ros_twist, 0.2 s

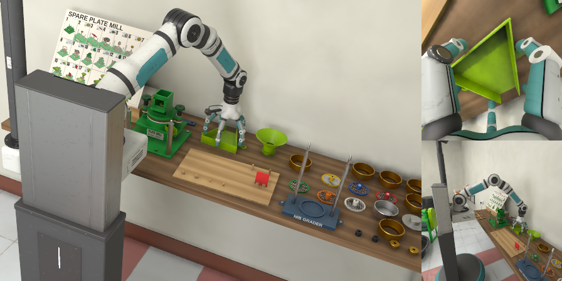R 639 -231 30, -1 0 -100, 100 -6 -1, 137, tips 0 -77 146, 72 -23 146, 45 62 146, -45 62 146, -73 -24 146. Base. Camera -1106 -655 1119, 82 22 -53, 34 -93 13

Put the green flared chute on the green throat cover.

twist: {linear: {x: 0.001, y: 0.003, z: -0.005}, angular: {x: 0.00, y: 0.00, z: 0.00}}
gripper: {position: 0.130}
thumb: {thumb_x: 0.000, thumb_y: 0.007, thumb_z: 0.002}
index: {index_x: -0.017, index_y: 0.003, index_z: 0.000}
middle: {middle_x: -0.012, middle_y: -0.014, middle_z: 0.000}
ring: {ring_x: 0.007, ring_y: -0.008, ring_z: -0.003}
little: {little_x: 0.008, little_y: 0.005, little_z: -0.003}
cmd_vel: {linear: {x: 0.000, y: 0.000}, angular: {z: 0.00}}
